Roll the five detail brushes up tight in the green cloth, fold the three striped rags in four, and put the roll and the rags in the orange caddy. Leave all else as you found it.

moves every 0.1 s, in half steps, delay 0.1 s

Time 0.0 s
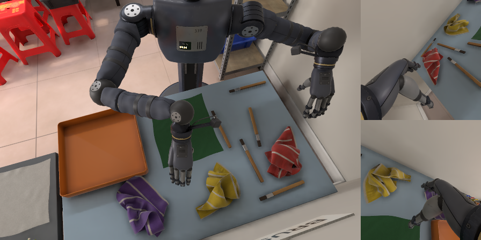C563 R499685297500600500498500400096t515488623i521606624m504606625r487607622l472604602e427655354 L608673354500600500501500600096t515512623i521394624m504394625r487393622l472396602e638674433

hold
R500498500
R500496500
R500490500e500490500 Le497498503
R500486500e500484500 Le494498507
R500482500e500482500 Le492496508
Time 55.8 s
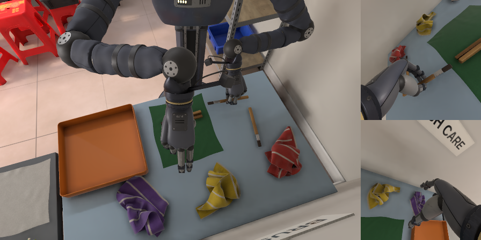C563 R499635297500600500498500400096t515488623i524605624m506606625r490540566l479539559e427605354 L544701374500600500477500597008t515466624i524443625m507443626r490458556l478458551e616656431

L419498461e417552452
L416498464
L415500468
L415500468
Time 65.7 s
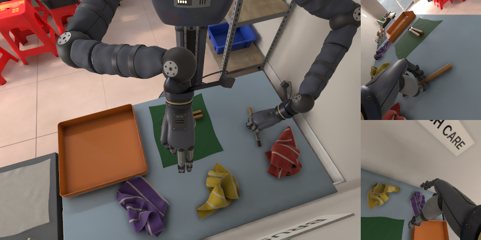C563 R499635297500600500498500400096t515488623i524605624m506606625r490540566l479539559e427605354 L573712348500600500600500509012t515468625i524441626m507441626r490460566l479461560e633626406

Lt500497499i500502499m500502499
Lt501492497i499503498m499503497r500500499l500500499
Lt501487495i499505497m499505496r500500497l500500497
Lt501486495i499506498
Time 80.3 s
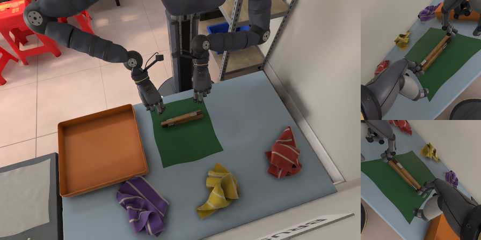C563 R467700367500600500554500416040t515520624i524574625m506574625r490540566l479539560e382615398 L511702381501600500496500600041t515481625i524426625m506425625r490460566l478461559e580671443

R499536504 L498530500
R500530502 L500528498
R500524502 L500522498
R500516502 L500516500
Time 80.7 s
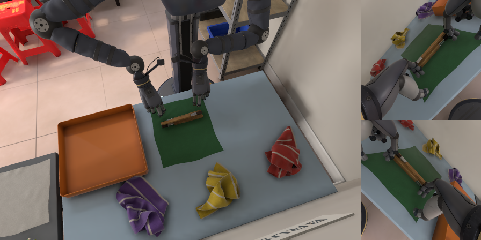C563 R467708368500600500553500415040t515520624i524574625m506574625r490540566l479539560e384619398 L510708381500600500496500600041t515481625i524426625m506425625r490460566l478461559e580672444

R500510500 L500510500e507498497
R500504500 L500504500
R500502500
hold
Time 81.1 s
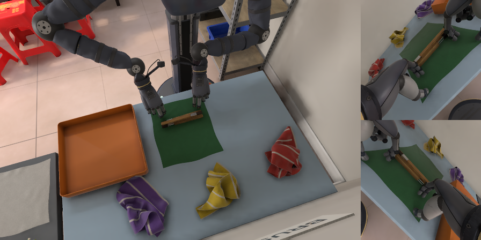C563 R467711368500600500553500415040t515520624i524574625m506574625r490540566l479539560e384621398 L510711381500600500496500600041t515481625i524426625m506425625r490460566l478461559e580672444

hold
hold
R500502500 L500502500
R500504500 L500504500
R500506500
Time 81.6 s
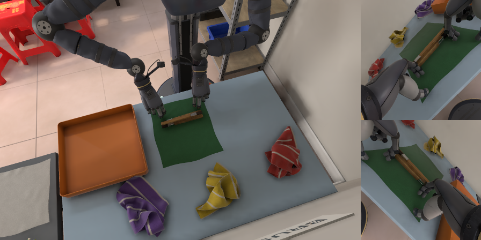C563 R466711368500600500553500415040t515520624i524574625m506574625r490540566l479539560e384621398 L510711381500600500496500600041t515481625i524426625m506425625r490460566l478461559e580672444

R500506500 L500502500
R500504500 L500504500
R502504500 L500504500
R500506500 L501504502
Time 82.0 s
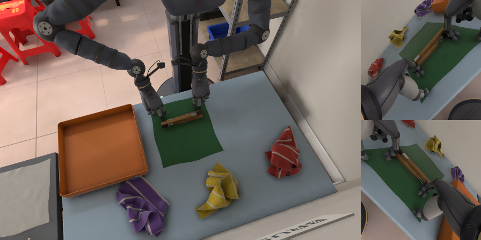C563 R467712368500600500553500415040t515519624i524574625m506574625r490540566l479539560e385622398 L510712381500600500496500600041t515481625i524426625m506425625r490460566l478461559e580672444

R500506502 L502506500
L500508500
L500508500t500499500
Rt501509499i500496499m500496499r500500499l500500499 Lt501490498i499504499m500504499r500500499
Rt502518497i499491499m500492498r500500497l501500497 Lt502481496i499508499m500508498r500500497l501499498
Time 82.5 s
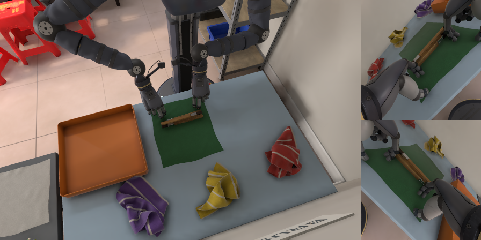C563 R467712368500600500553500415040t515519624i524574625m506574625r490540566l479539560e385622398 L510712381500600500496500600041t514482624i524426625m506426625r490460566l478461559e580672445

Rt502525494i499488498m500489497 L502506500t503475494i499512498m500511497
R498504500t502522494i499488498m500489497r500500497l501501497 L502504500t502479494i499512498m500511497r500500497l501499497
Rt501510497m500493499r500500497l501500497 Lt501490498i499508499m500507499r500500497
Rt500498502i500497500m500498501 L501504502500500500500t498519505i501492502m500493503r500500502l500500502
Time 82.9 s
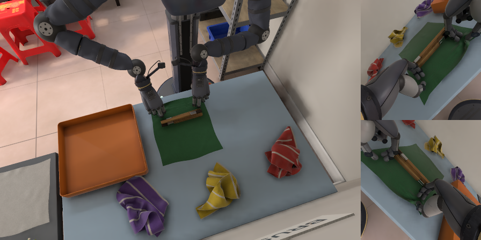C563 R467712368500600500553500415007t516542619i523564624m506563622r490540563l479539557e385622398 L510712381500600500496500600007t517458619i523436623m506436622r490460563l479460557e580672445

R500500500t499492504i500500501m500501502r500500497l500500498 L500500500i501488503r500499503l500501503
Rt499494503i500500501m500500501r500500497l500500498 Li501486503
Rt499499501i500498501m500498501l500500498 Li501489502m500495501r500500502
Rt500502500i500498500m500497500r500501497l500501498 Lt500504500i501491501
